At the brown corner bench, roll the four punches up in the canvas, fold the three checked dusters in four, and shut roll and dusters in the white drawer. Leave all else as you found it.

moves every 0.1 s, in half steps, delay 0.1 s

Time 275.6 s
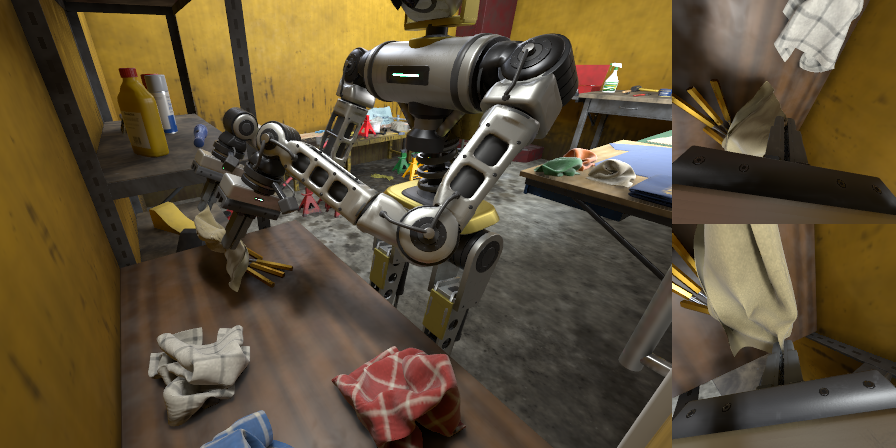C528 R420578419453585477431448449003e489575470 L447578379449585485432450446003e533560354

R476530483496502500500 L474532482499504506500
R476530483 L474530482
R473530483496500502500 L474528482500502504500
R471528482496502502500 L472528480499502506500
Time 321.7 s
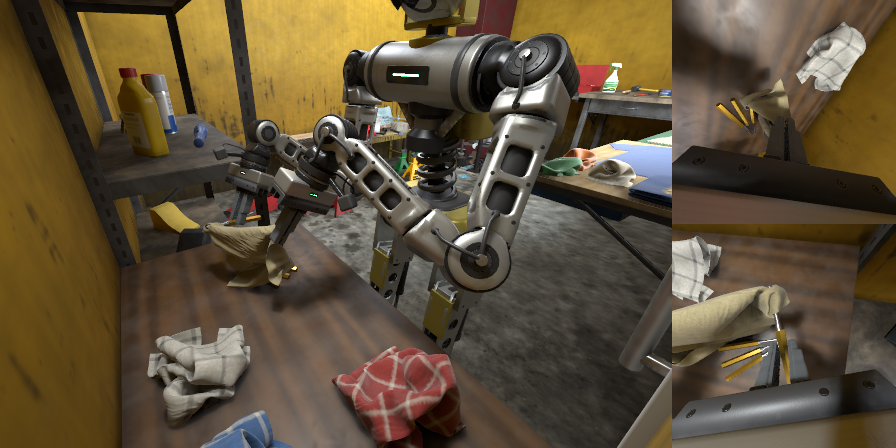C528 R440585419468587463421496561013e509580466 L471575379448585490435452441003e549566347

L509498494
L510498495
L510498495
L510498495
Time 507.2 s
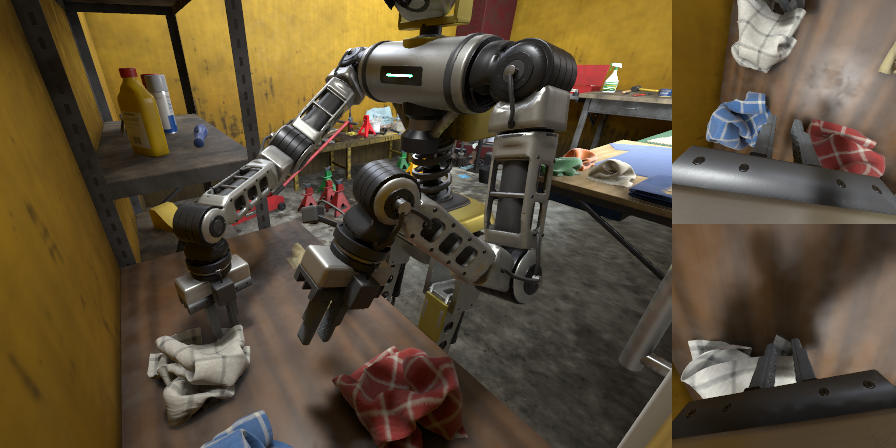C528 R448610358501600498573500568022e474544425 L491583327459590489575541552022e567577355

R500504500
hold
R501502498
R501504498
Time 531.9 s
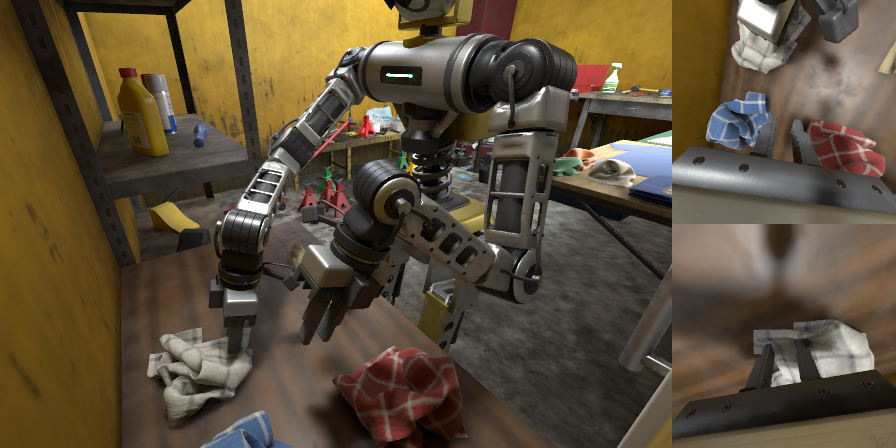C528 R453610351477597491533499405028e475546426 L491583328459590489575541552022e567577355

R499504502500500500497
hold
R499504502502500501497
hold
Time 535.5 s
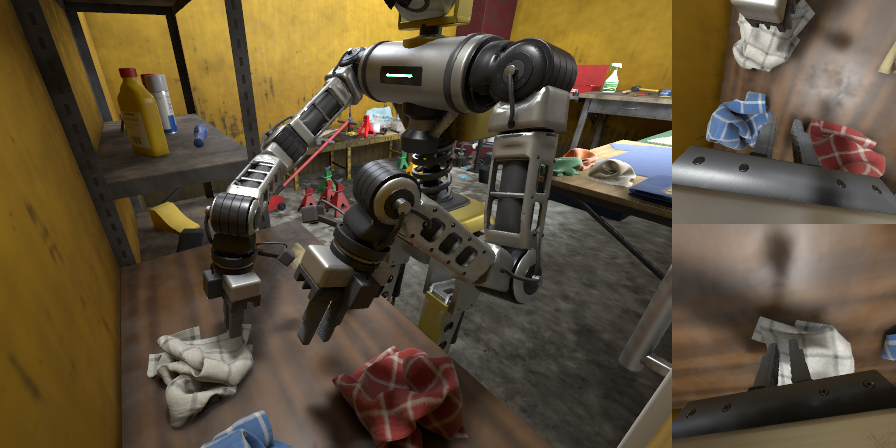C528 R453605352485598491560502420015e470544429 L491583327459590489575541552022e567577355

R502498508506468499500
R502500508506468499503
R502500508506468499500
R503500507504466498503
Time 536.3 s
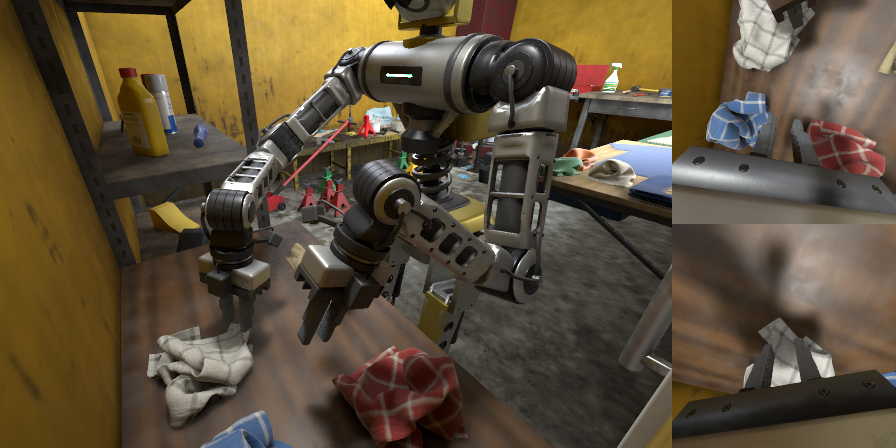C528 R455604356491599492591505460029e467544432 L491583327459590489575541552022e567577355

R503500507506468499500
R501500506506468499500
R502504504506466499500e496490495
R502512504507466497503
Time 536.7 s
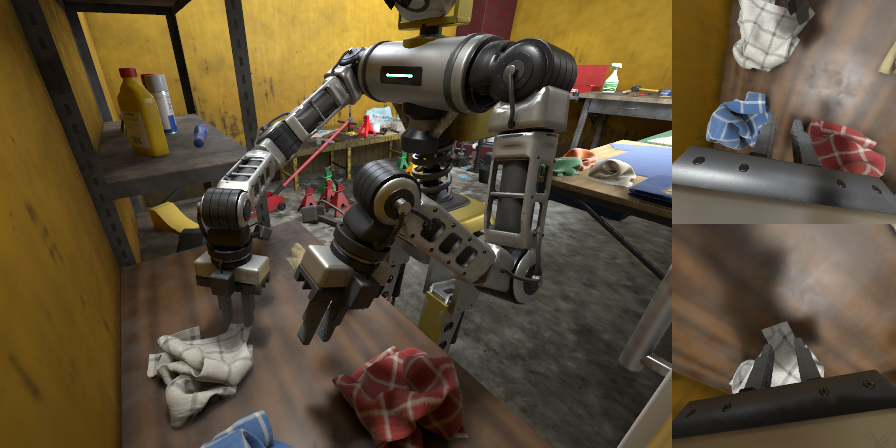C528 R455604357494600495599505484029e467543431 L491583327459590489575541552022e567577355

R501520506507468497500
R501526506507470497500
R502524504504474498500
R502518501503482499500
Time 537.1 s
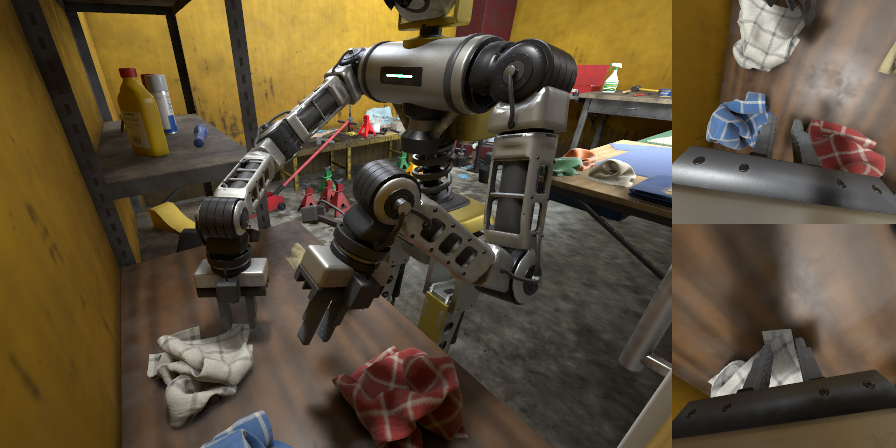C528 R455609358498600499599502511032e468542429 L491583327459590489575541552022e567577355

R499510502503490499500
hold
hold
R501500498
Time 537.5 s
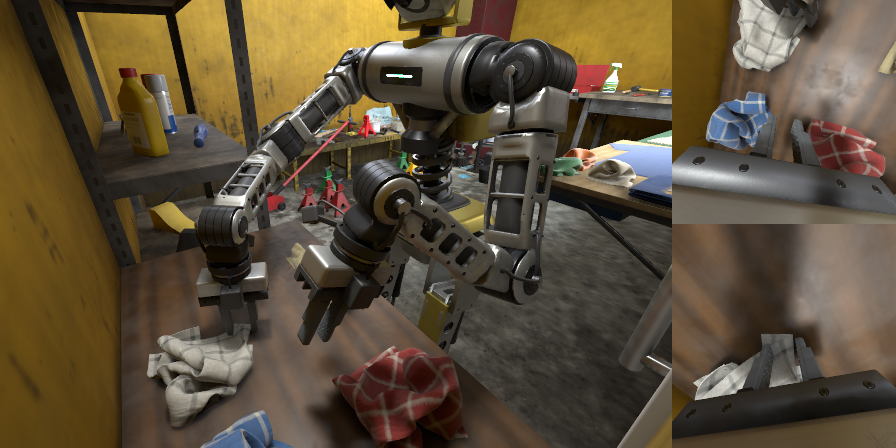C528 R455611359498600500598502518032e469542428 L491583327459590489575541552022e567577355

R500504500
R500506500499500497500
R500508500
R500510500
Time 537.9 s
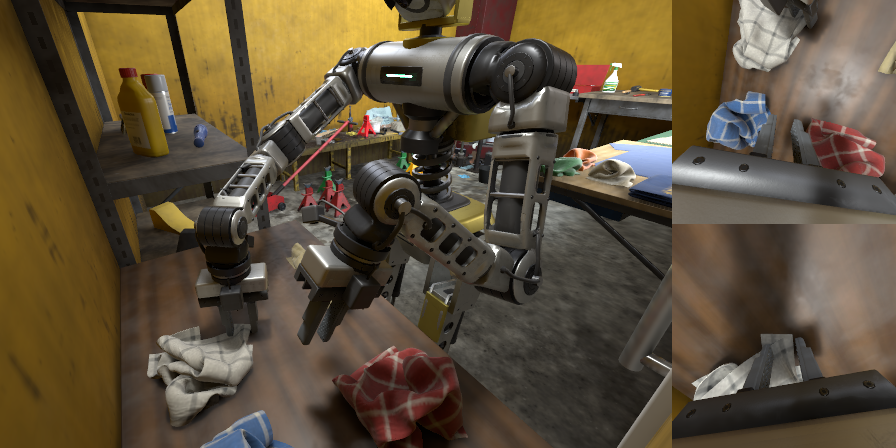C528 R455611358499600500598501518032e470542428 L491583328459590489575541552022e567577355

hold
R501508503
hold
R501508503501502498495
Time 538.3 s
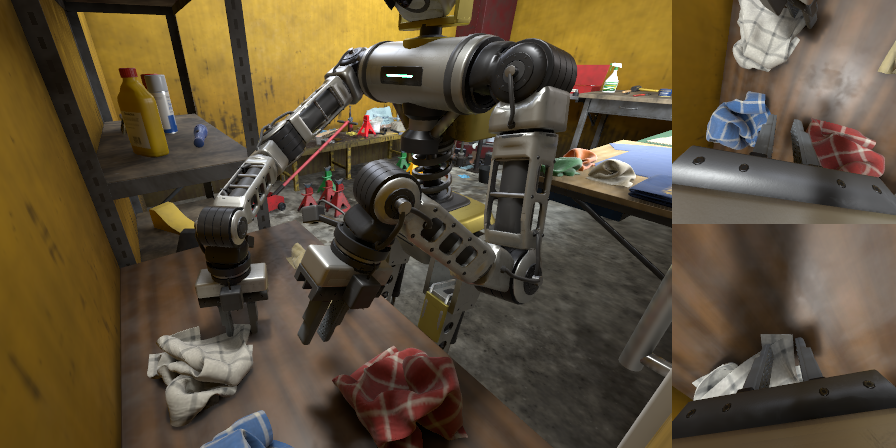C528 R455611358499600500598501518032e470542428 L491583328459590489575541552022e567577355

hold
R502508501501500498496
hold
R501508503501500498495
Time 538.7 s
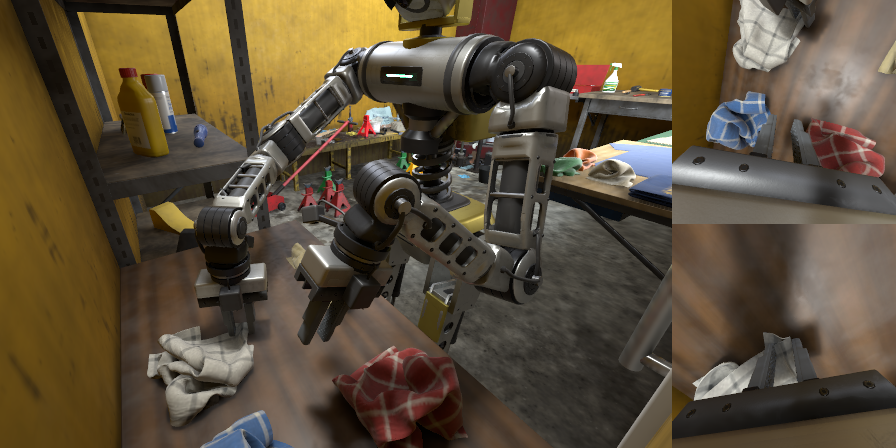C528 R455611358499600500598501518024e470542428 L491583328459590489575541552022e567577355

hold
R502506504501500498495
hold
R502506504503500499497
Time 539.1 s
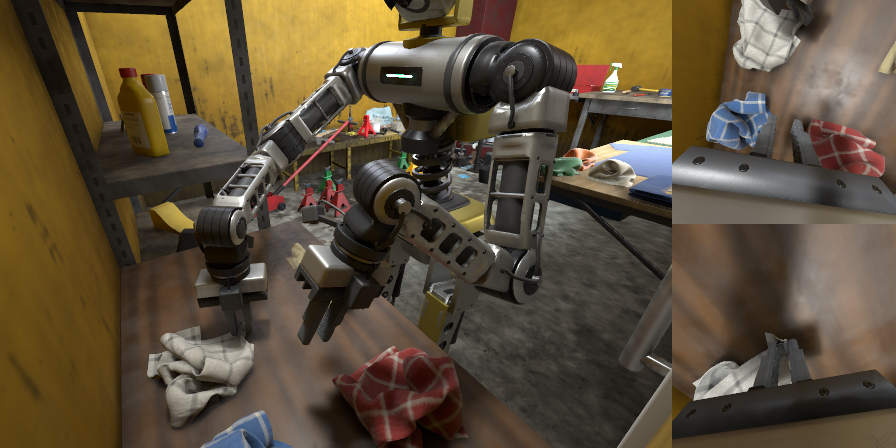C528 R455611358499600500598501518015e469542428 L491583327459590489575541552022e567577355

hold
R502508501500500500497
hold
R501508503501500498497
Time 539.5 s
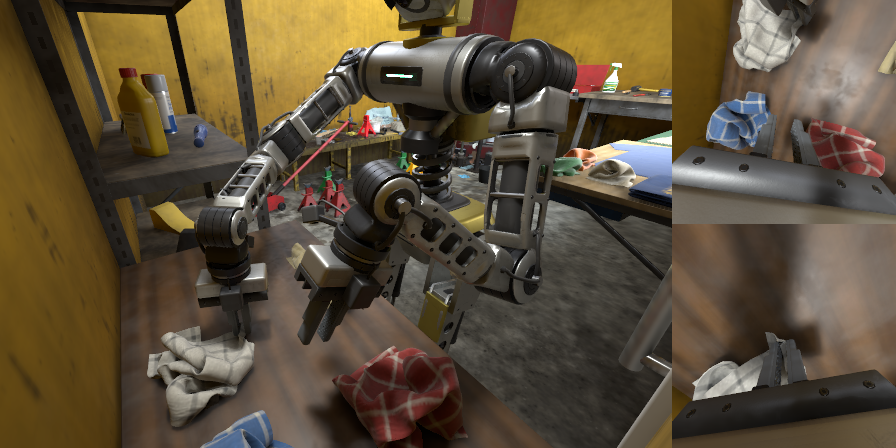C528 R455611358499600500598501518009e469542428 L491583328459590489575541552022e567577355

hold
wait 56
R500500500500500500500
hold
hold
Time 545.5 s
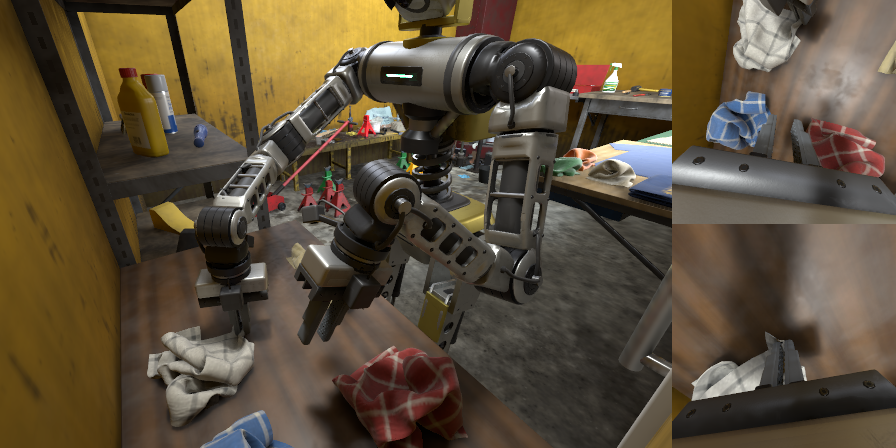C528 R455611358499600500598501518004e469542428 L491583327459590489575541552022e567577355

R500502500
hold
R500502500500500500505
hold
hold
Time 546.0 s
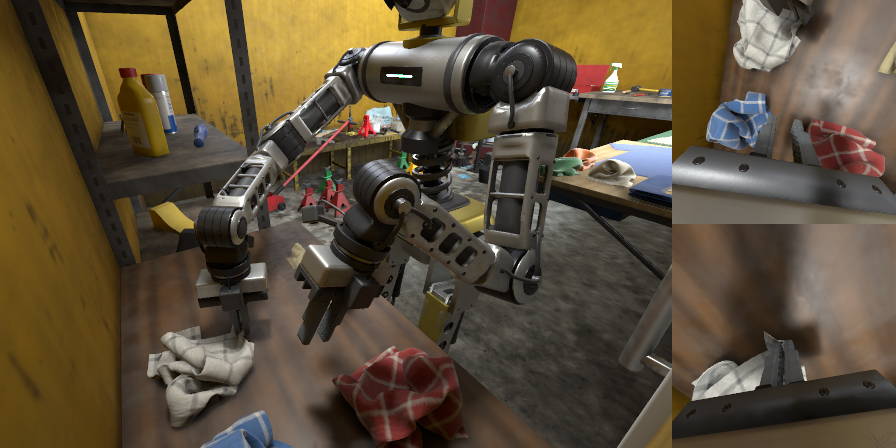C528 R455611358499600500598501518006e470542428 L491583327459590489575541552022e567577355

hold
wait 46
R500502500500500500495
hold
hold
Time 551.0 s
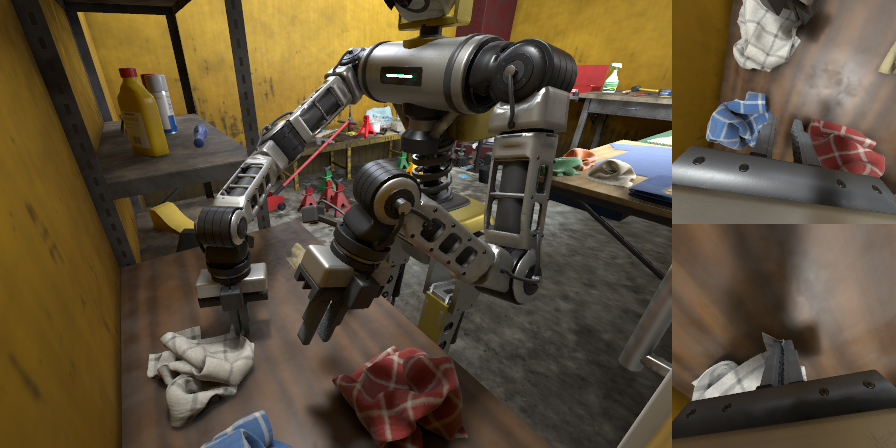C528 R455611358499600500598501518004e469542428 L491583327459590489575541552022e567577355

hold
hold
R500502500500500500490
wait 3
Re508510498
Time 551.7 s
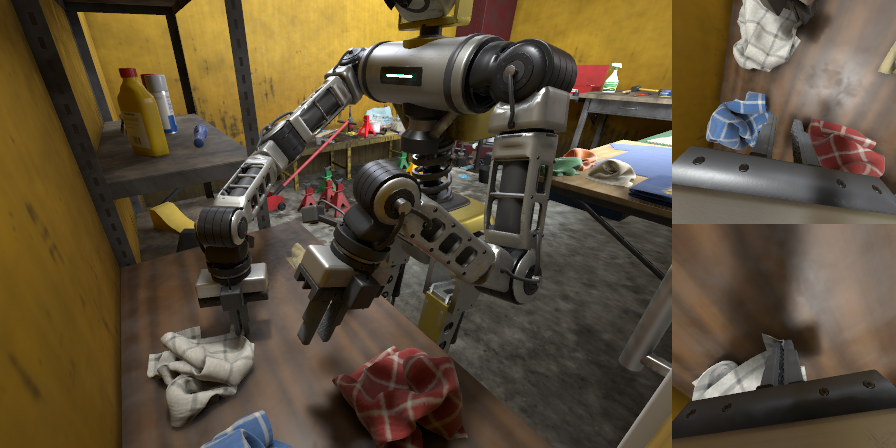C528 R455611358499600500598501518003e469542428 L491583327459590489575541552022e567577355

Re518522497
Re523524497
Re523522497
Re524520496
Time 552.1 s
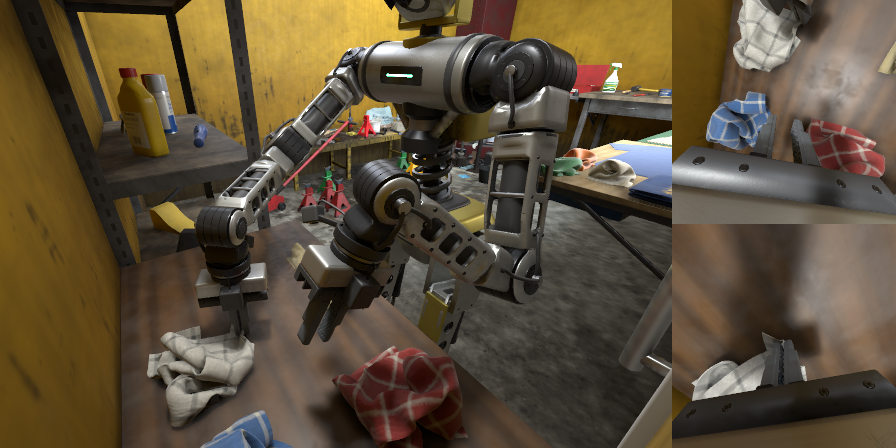C528 R455611358499600500598501518003e474546428 L491583327459590489575541552022e567577355

Re525520494
Re524518491
Re527516491
Re528512489
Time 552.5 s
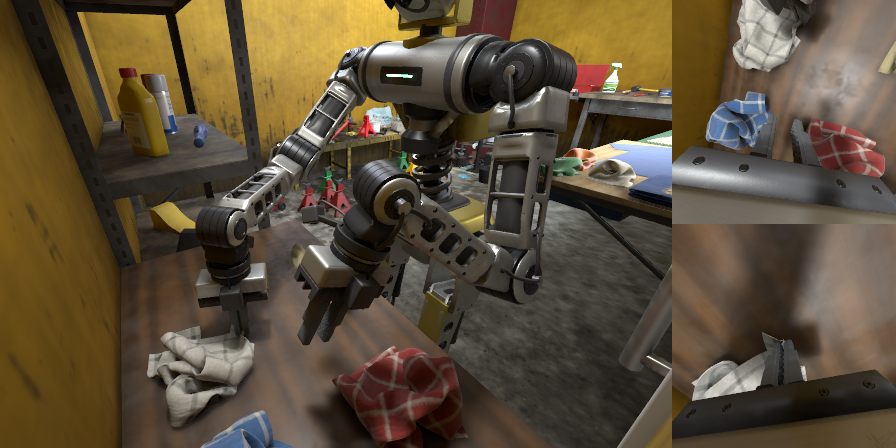C528 R455611358499600500598501518003e479550426 L491583328459590489575541552022e567577355

hold
hold
hold
R499502502499500502500
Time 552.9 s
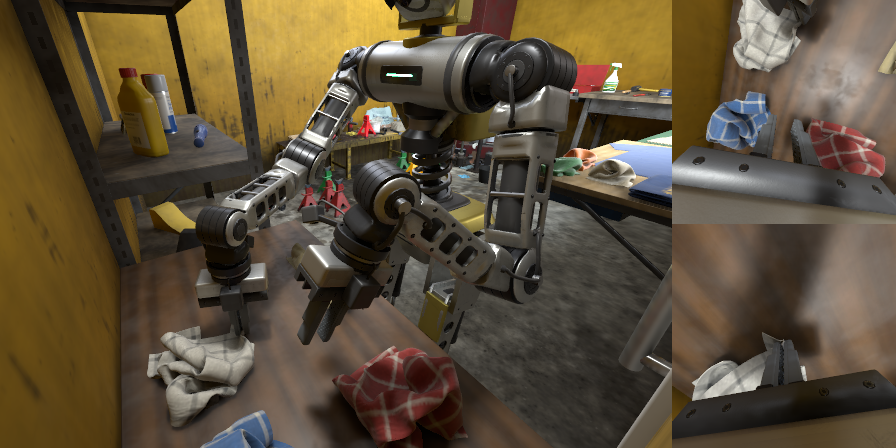C528 R455611358499600500598501518003e481551426 L491583327459590489575541552022e567577355

R501498503496500502500
R501488503492498505500
R497476501490496508500
R494470501489498507500
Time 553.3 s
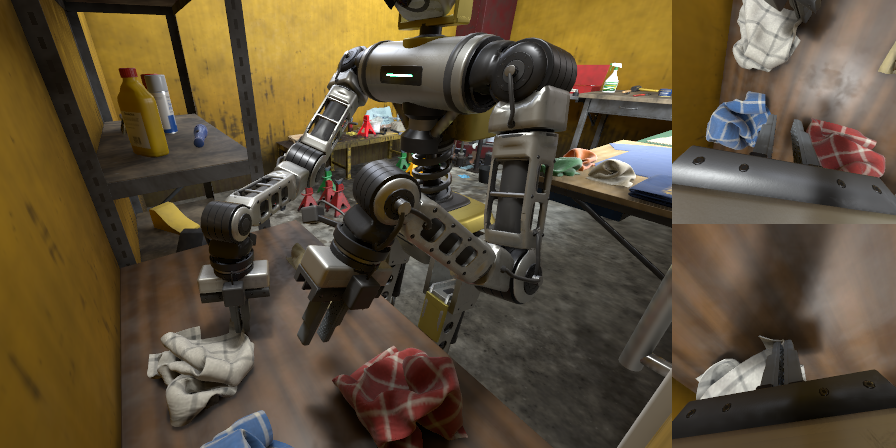C528 R455609359496600496598505519003e481554429 L491583327459590489575541552022e567577355

R496466500489498507500
R491460499485494512500
R489456498483492516500
R483450497481490516500
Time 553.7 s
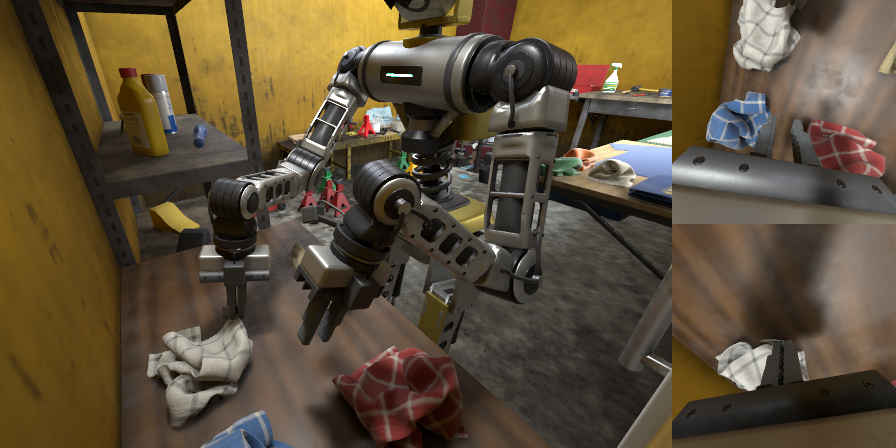C528 R453600358487598483596517521003e479559436 L491583327459590489575541552022e567577355

R477444495480490518500
R473438495479490520500
R471434494479488520500e487508525
R472430497479488520500
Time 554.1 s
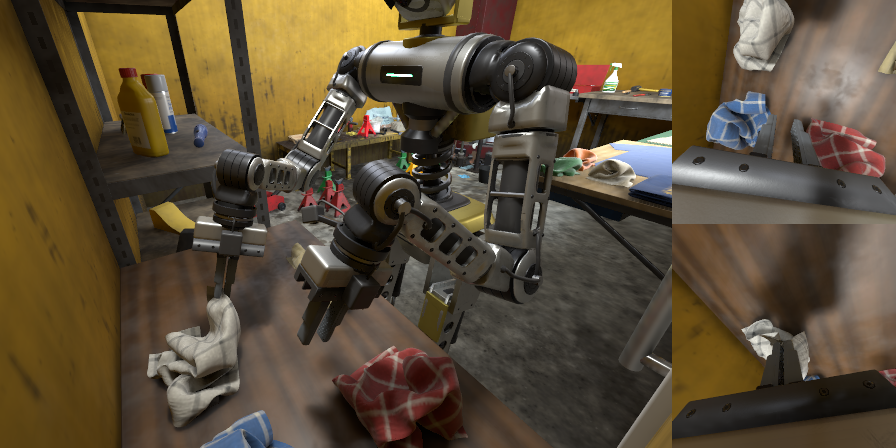C528 R449588358477592468592532525003e477561441 L491583327459590489575541552022e567577355

R474428500481488519500
R476424501485486517500
R478422501488486516500
R485434502490490513500
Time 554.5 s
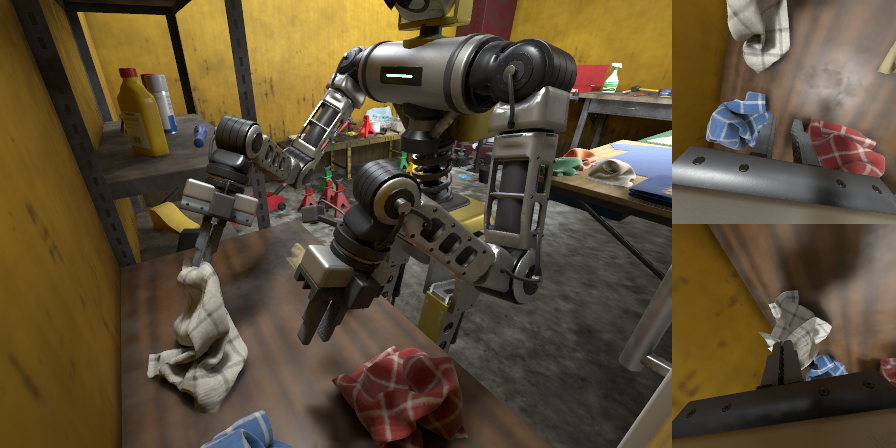C528 R443572358469583454584547528003e473561445 L491583327459590489575541552022e567577355

R489452503492492509500
R493474503
R497492501
hold
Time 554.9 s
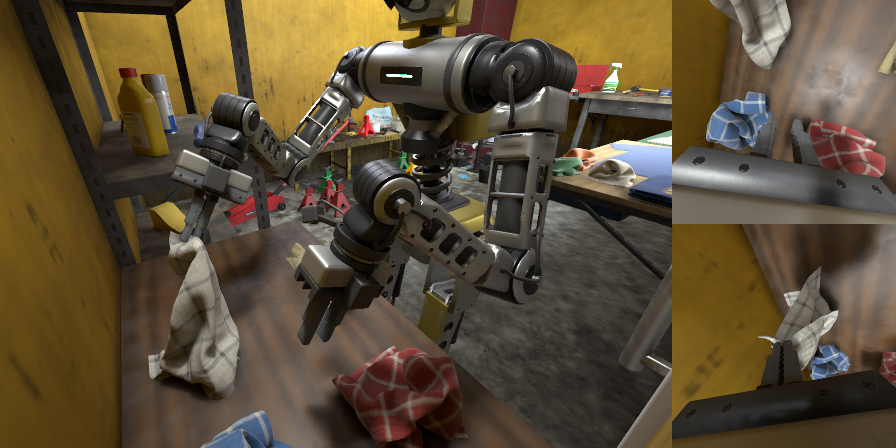C528 R441563358466579449579553530003e469558446 L491583327459590489575541552022e567577355

hold
hold
hold
hold
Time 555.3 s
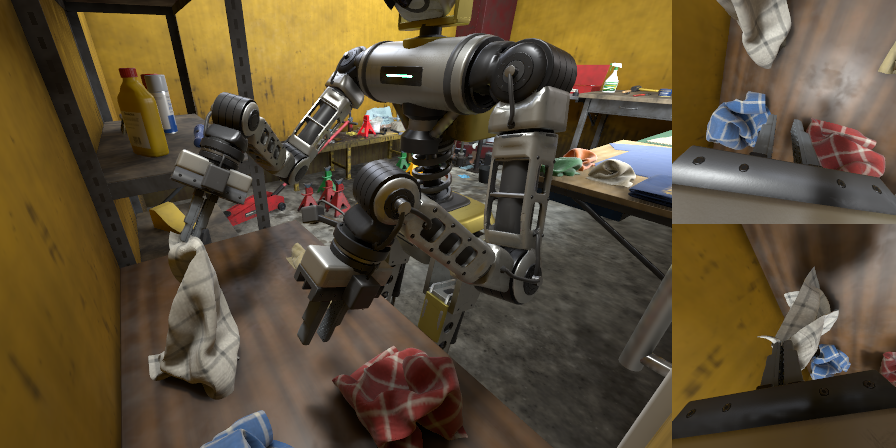C528 R441563358466579449579553530003e469558446 L491583327459590489575541552022e567577355

hold
B492500500
B477500500
B462500500
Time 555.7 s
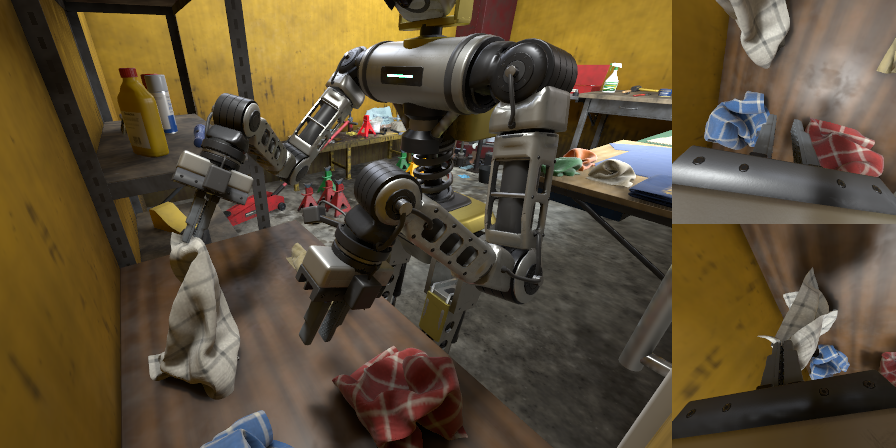C528 R442564359467579449580552530003e470558447 L492583328459591489575540552022e568577355

B452500500
B450500500
B456500500
B469500500
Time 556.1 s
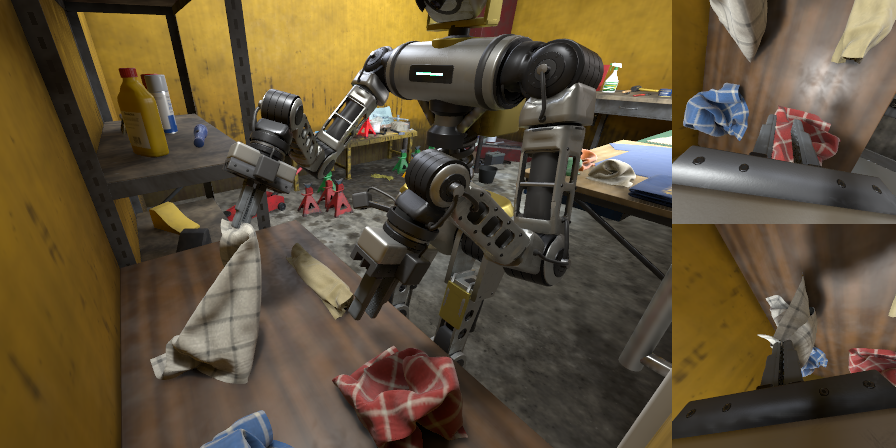C528 R462563371466579449579553530003e490558459 L512583341458590489575541552022e588577368

B485500499
hold
hold
hold
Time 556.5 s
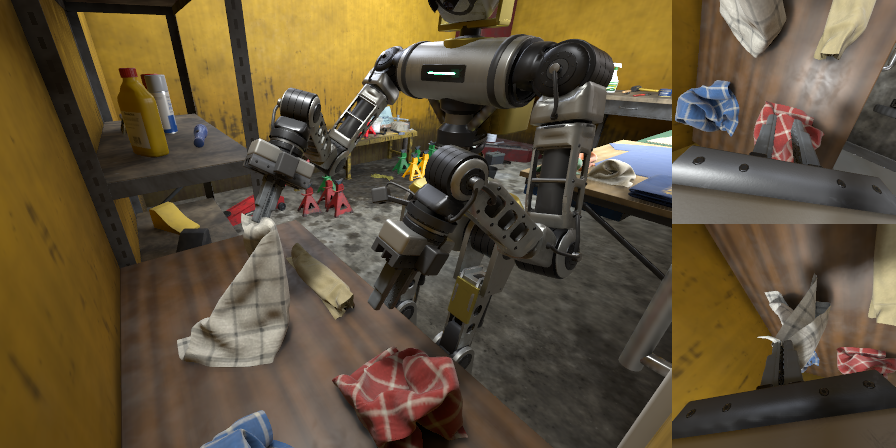C528 R465563373466579449580553530003e494558461 L515583342459590489575541552022e591577370

hold
hold
hold
hold
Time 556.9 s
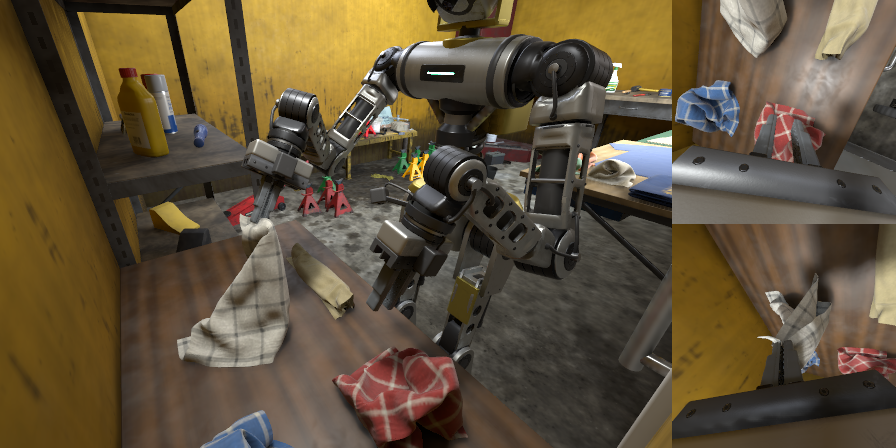C528 R465563373466579449579553530003e494558461 L515583342459590489575541552022e591577370

hold
hold
R499486502498500503500
R497468501494498506500
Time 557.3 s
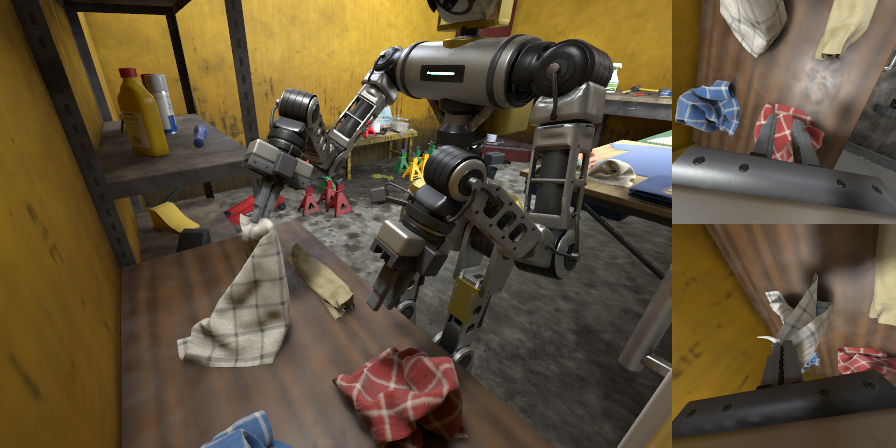C528 R465563373466579449579553530003e494558461 L515583342459590489575541552022e591577370

R496448502490496508500
R496436502489496510500
R495432501488498512500
R495430501485498512500
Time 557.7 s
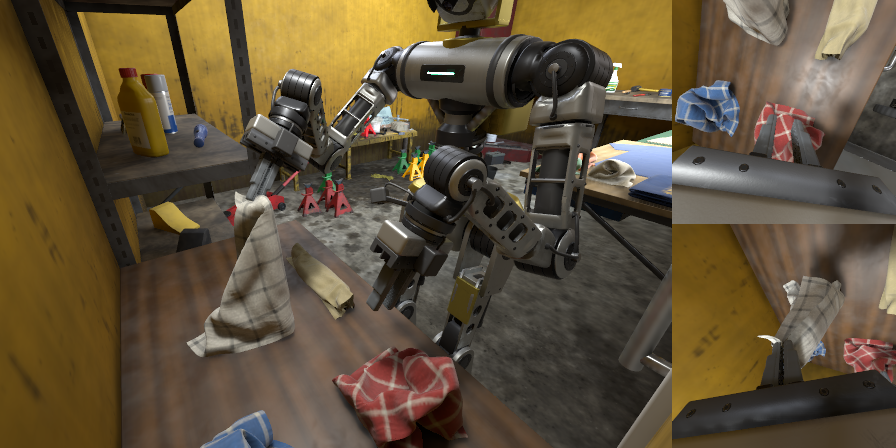C528 R464549374462572442574562527003e491555461 L515583343459590489575541552022e591577370

R495430504485496512500
R495430504488496512500
R495430501488496512500
R496430502487496511500
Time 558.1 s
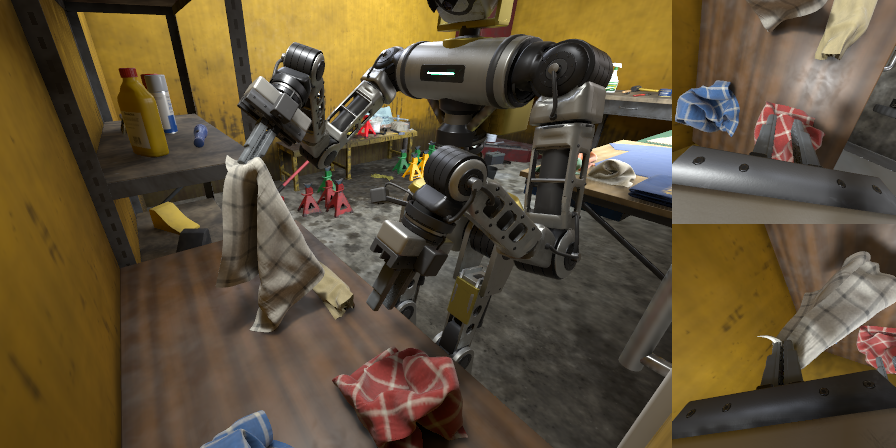C528 R463533374457562434567570522003e487551461 L515583343459590489575541552022e591577370

R495430504487496511500
R496432502487496513500
R497446501489498510500
R497460501491498506500
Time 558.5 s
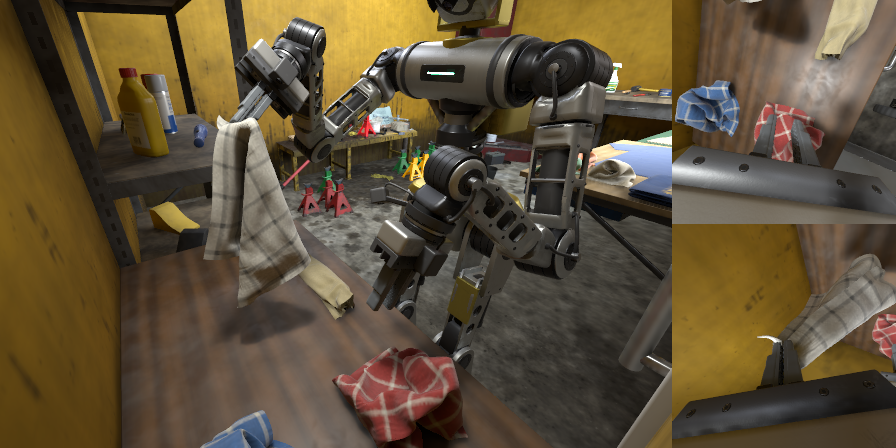C528 R462519375454552428561577517003e484547460 L515583343459590489575541552022e591577370

R497478501
R499494502499500502500
hold
hold
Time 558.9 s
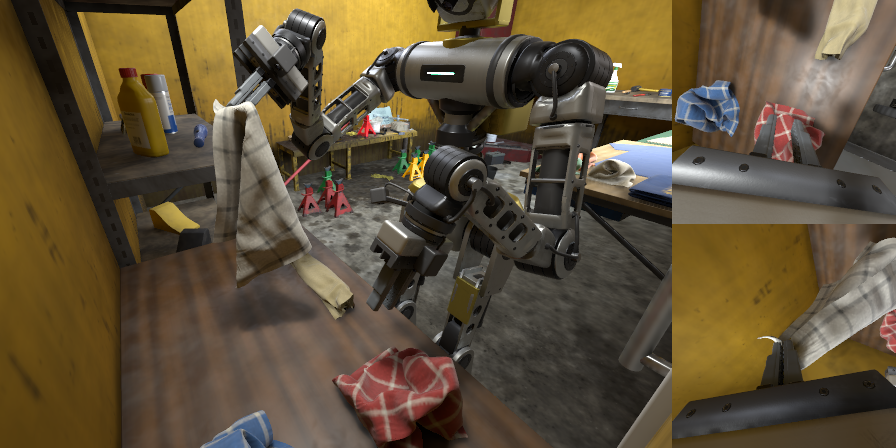C528 R462517375454550426560579516003e484546460 L515583343459590489575541552022e591577370

hold
hold
hold
hold
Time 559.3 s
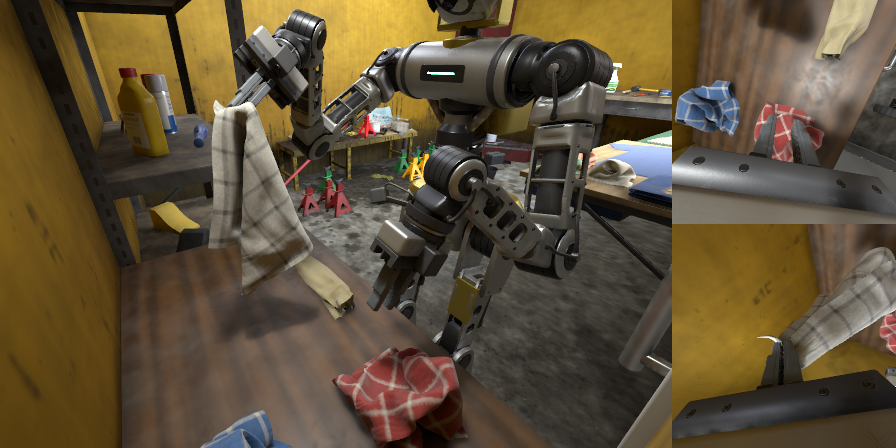C528 R462517375454550427560579516003e484546460 L515583343459590489575541552022e591577370

hold
hold
hold
hold
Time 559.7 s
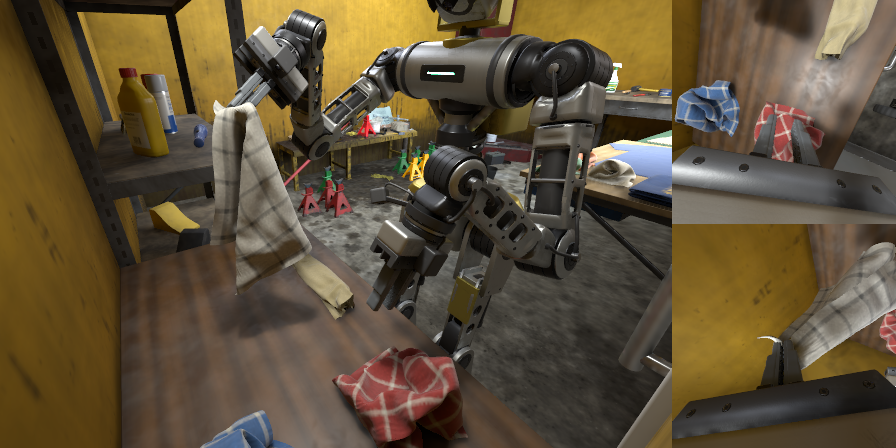C528 R462517375454550427560579516003e484546460 L515583343459590489575541552022e591577370

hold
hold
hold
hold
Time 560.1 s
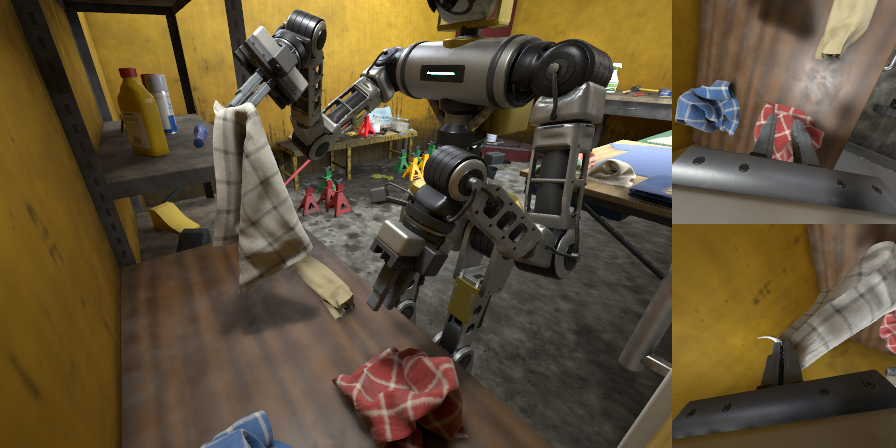C528 R462517375454550427560579516003e484546460 L515583343459590489575541552022e591577370

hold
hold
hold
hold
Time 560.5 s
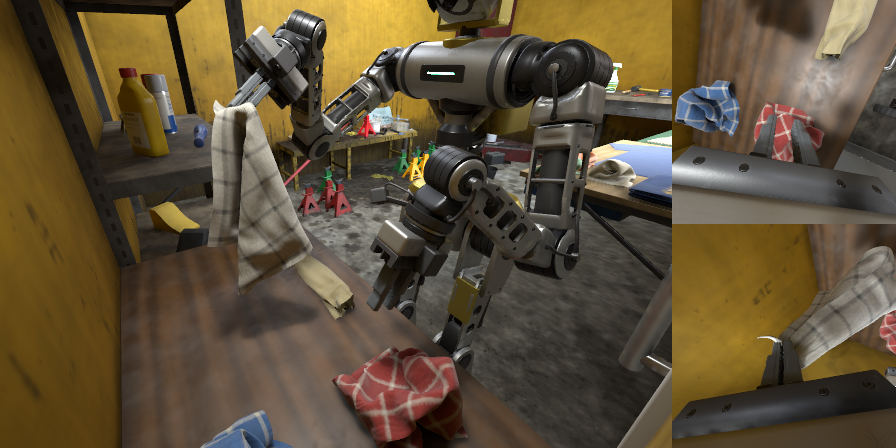C528 R462517375454550427560579516003e484546460 L515583343459590489575541552022e591577370

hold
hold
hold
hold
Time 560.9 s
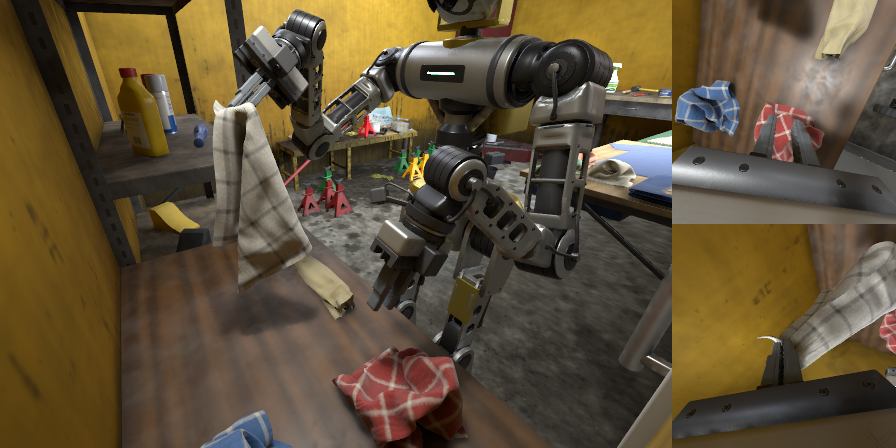C528 R462517375454550427560579516003e484546460 L515583343459590489575541552022e591577370

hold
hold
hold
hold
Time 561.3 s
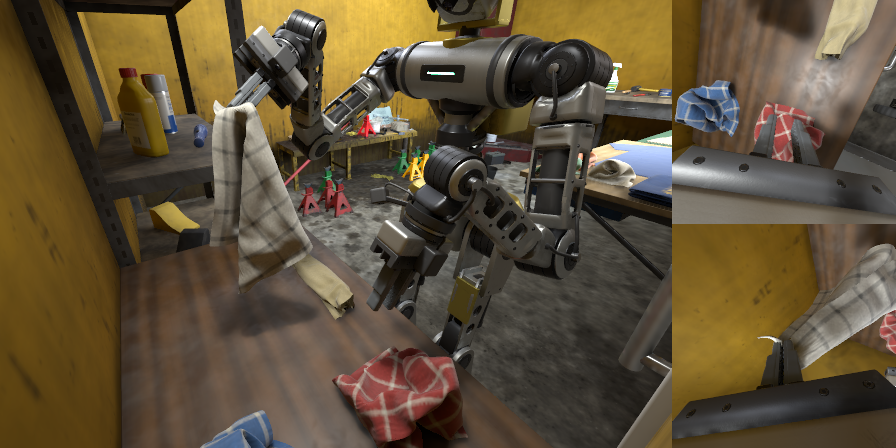C528 R462517375454550427560579516003e484546460 L515583343459590489575541552022e591577370

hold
L500500500500500500503
R502498501500496500500 L498496499503498502500
R503498502500490500500 L498490496507494507500
R504496505497486501500 L496484495512490512500
R506496509497482501500e500510512 L493480496515488514500
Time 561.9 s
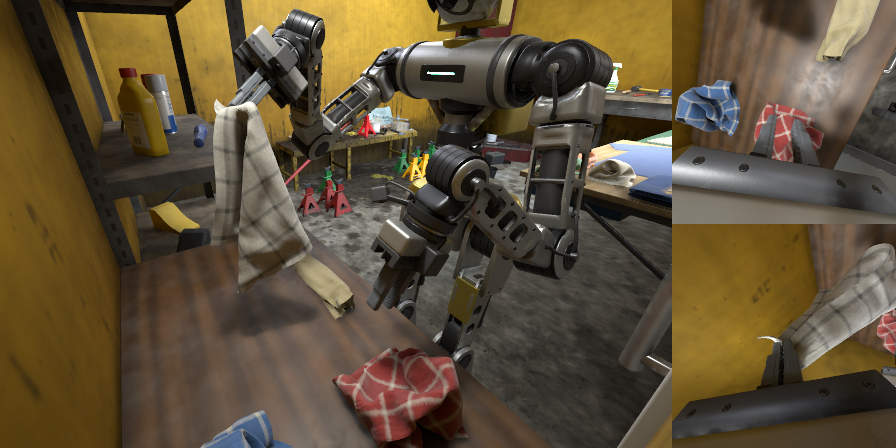C528 R463517376458550424559579519003e483547461 L515582342456589491572541556025e590577371

R506496509497480501500 L493480493517486515500
R507498507500478500500 L493480493517486515500
R509498508500478500500 L493480496516486517500
R509496508497480501500 L492480498516486517500
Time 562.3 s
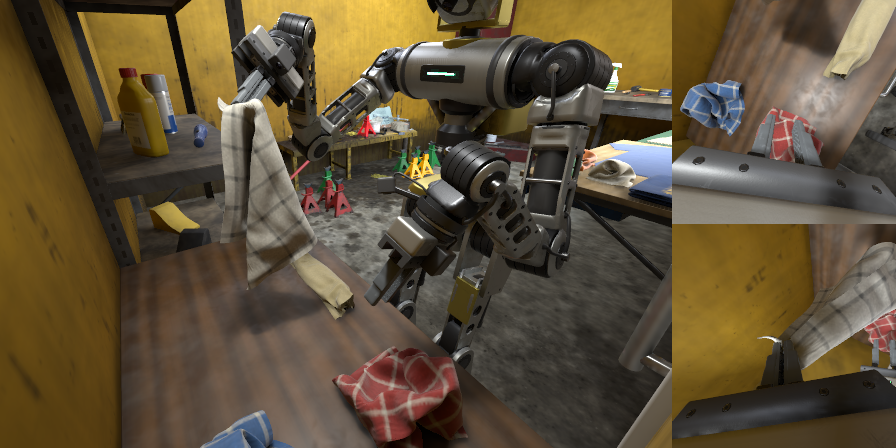C528 R464516377470549418555579527003e483548464 L513577341446584497561541568025e587578373

R510496506497480501500 L492482498517486515503
R507496507499480502500 L491482495517486515500
R507498507500480500500 L491482495517486515500
R509498508498480499500 L492484498517488515500
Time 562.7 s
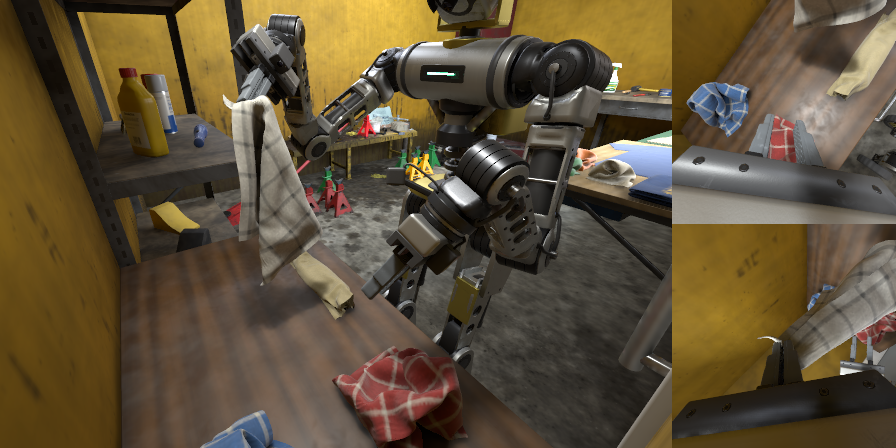C528 R466515379482548414550580534003e482548467 L512573340437577501548538579028e584579377

R509496508497478501500 L494484499517490515500
R509498508497480501500 L493486500517494515500
R509498508500480500500 L492486502519500514500e501498494
R509498508500480500500 L491486504520506513503e513496480
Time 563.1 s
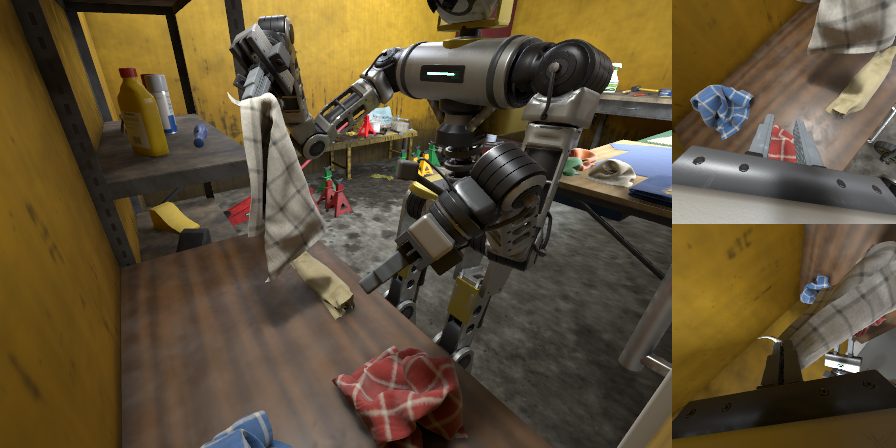C528 R468515381496546411544580540003e481548469 L510570340428569507539532586028e583579379

R509496508498480499500 L492486505520508513500e516496477
R509498508498480499500 L492486505521506515500e516498482
R509498508500480500500 L491486506521506515500e505498491
R509496508500482500500 L492486509522508514500e494498499
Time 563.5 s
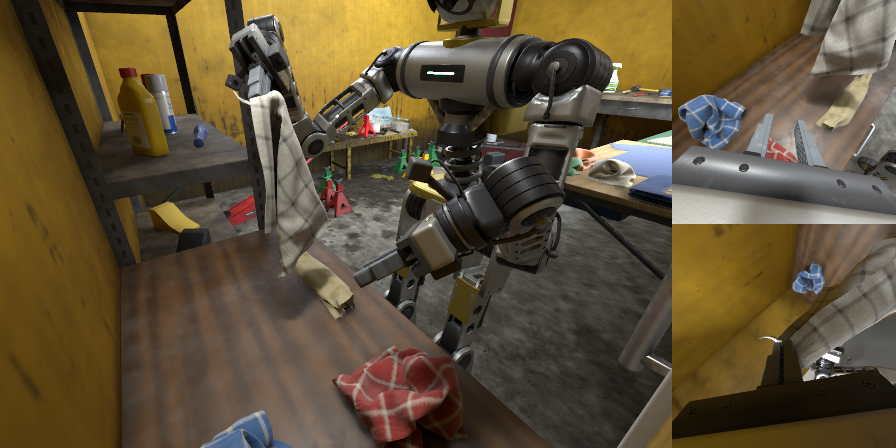C528 R470514382508546411539580545003e480548470 L508567341423561519540523589031e585578375

R511498509498482499500 L490486508522508514500e499498495
R511498509498480499500 L490488508520506513500e508500491
R509498508497480501500 L490488508519506514500e502500497
R509498508499480502500 L491488511521508515503
